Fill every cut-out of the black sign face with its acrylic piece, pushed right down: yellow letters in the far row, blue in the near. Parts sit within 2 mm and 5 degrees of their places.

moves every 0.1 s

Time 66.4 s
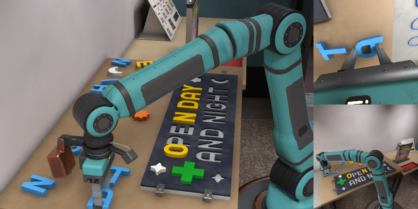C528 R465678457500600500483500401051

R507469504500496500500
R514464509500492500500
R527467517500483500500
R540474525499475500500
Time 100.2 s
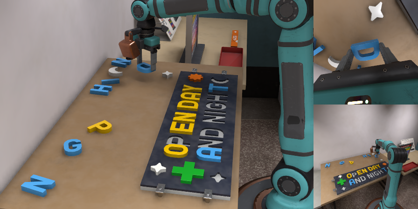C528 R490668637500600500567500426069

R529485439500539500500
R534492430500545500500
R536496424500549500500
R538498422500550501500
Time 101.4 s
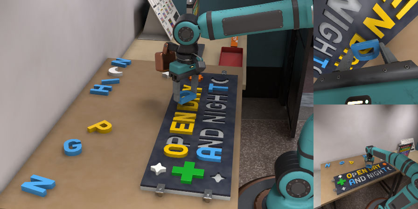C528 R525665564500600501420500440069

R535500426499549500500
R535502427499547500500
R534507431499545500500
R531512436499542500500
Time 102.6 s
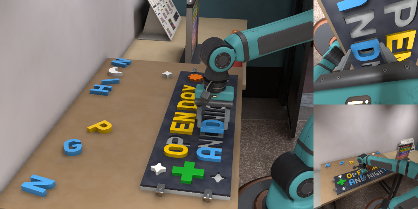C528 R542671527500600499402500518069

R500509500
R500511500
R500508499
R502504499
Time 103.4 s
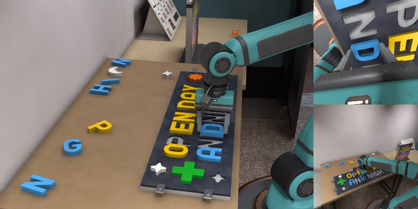C528 R542675528500600500402500518069

R498501501
R499503499
R501504499
R501504499
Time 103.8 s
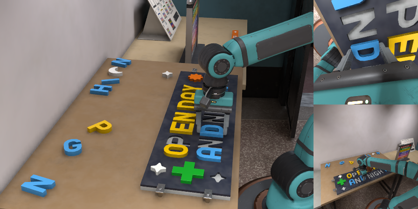C528 R542676528501600500402501518069

hold
hold
R501501500500500500510
R501501500500500500509
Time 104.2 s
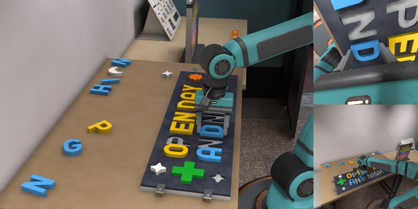C528 R542676528500600500402500518078

hold
hold
R501498499
R501491499
R500483499
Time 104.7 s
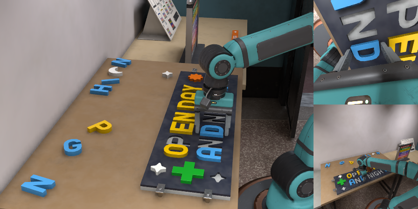C528 R542676527500600500402500518078

R495477499
R486474498500498500488
R471478496500496500500
R455483493500495500500
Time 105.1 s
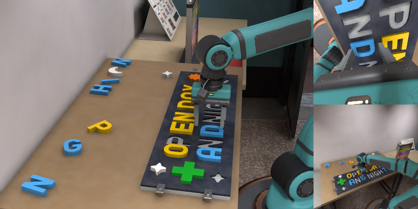C528 R538669527500600500401500517066

R440491491500493500500
R429496489500492500500
R423498489500491500500
R421499488500491500500
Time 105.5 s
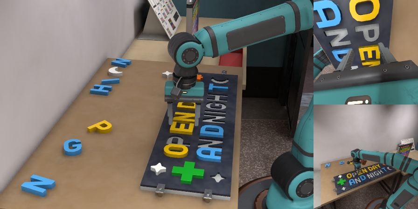C528 R516666524500600500400500508066

R422499488500491500500
R422500488500491501500
R422500488500492501500
R421500489500492501500
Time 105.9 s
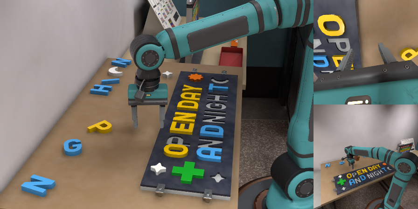C528 R490666520501600500400501498066

R421499489500491501500
R421500489500491501500
R422502488500491501500
R423506488500491501500
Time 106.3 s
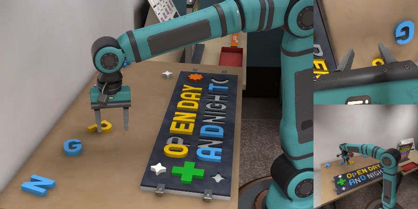C528 R464667516501600500401501488066

R428512489499492501500
R436517491499493501500
R451518493500495501500
R467515496500496501500
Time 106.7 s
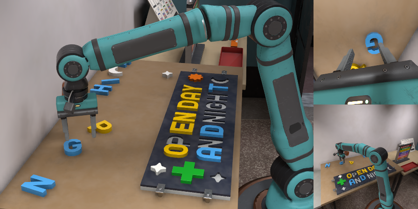C528 R442672512501600500402501479066

R483509498
hold
R498500500
hold
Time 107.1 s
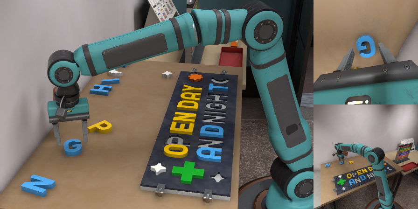C528 R437674512500600500403500477066

hold
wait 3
R501498502
R502498503
hold
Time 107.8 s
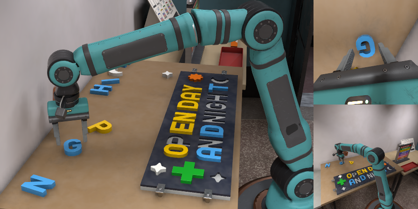C528 R437674512500600500403500478066

hold
hold
hold
R501504501
R501508501
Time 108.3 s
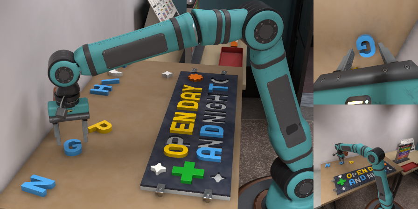C528 R437675512500600500403500478066

R501512501
R501512501
R501509501
R501505501500500500460
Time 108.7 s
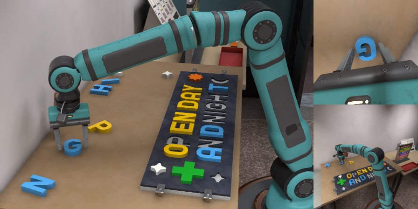C528 R437679512500600500403500478065

R501501501500500500460
R501499500500500500460
R501499500500500500490
R501497500500500500490
R501489501500500500490
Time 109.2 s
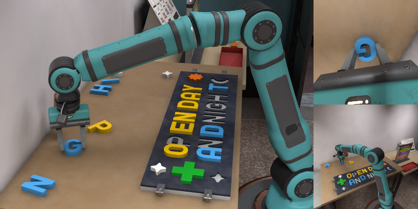C528 R437679512500600500403500478051

R502479502
R507469504500498500500
R515464508500496500500
R530468516500491500500
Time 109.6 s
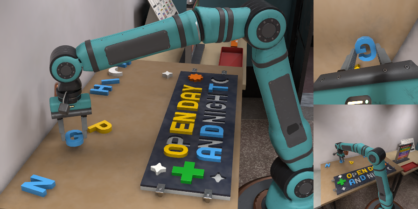C528 R440670513500600500403500475051

R545475525500487500500
R560484533500483500500
R570491538500480500500
R575496540500479500500
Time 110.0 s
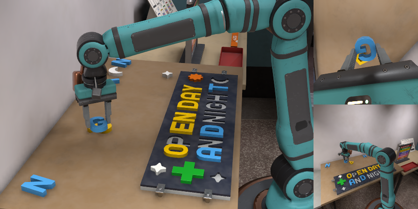C528 R459665524500600500410500457051

R578498541500478500500
R578499542500478499500
R578499541500478499500
R578499541500478500500
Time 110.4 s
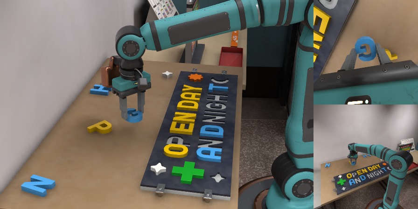C528 R484665537500600499424500436051

R578498541500477500500
R579498541501477500500
R578499542501478500500
R578499542501478500500
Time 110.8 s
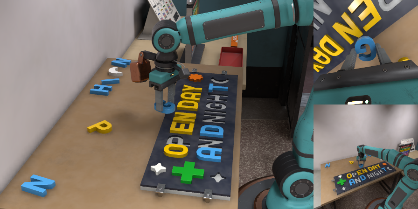C528 R509665551499600500443499418051

R578499542501478499500
R578501541501477499500
R577504540501478499500
R572509537500479499500
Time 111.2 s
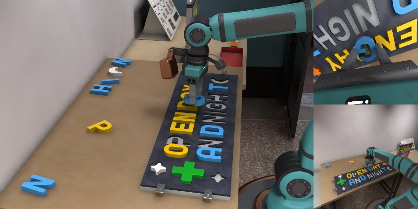C528 R534666564500600500465499406051

R565513533500482500500
R549514526501486500500
R534511518501490500500
R519507511
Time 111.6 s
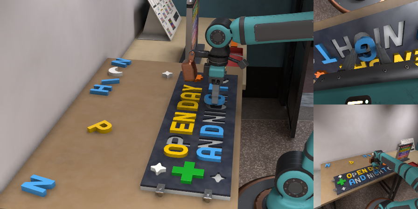C528 R550671572500600500480499402051

hold
hold
hold
R500499500
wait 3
R500500499
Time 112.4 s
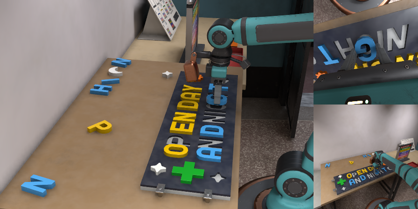C528 R551671573500600500482500402051

hold
hold
R500499500
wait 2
R500505500
R500510500500501500500
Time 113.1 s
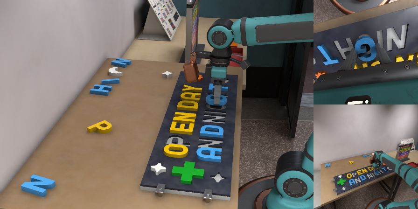C528 R551672573500600500482500402051

R500511500
R500508500
R501504499
R502501499
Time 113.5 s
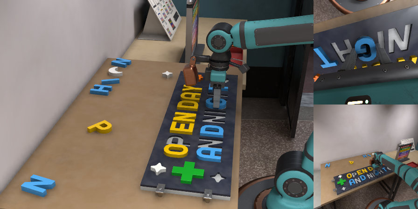C528 R551675573500600500481500402051

R502500500
R502500502
R500500502
R499501502
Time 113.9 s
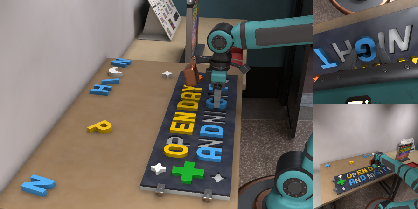C528 R551675573500600500481500402051

R499503501
R500505500
hold
hold
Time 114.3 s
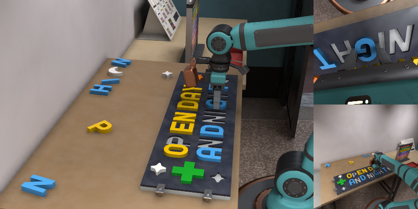C528 R551676573500600500481500402051

hold
R501501500500500500510
R501501500500500500509
hold
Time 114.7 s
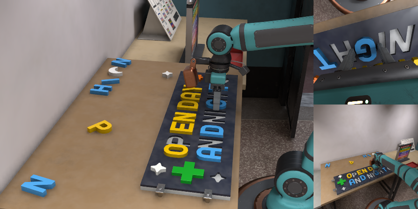C528 R551677573500600500481500402060

hold
R500495500
R500488500
R498480502500501500500
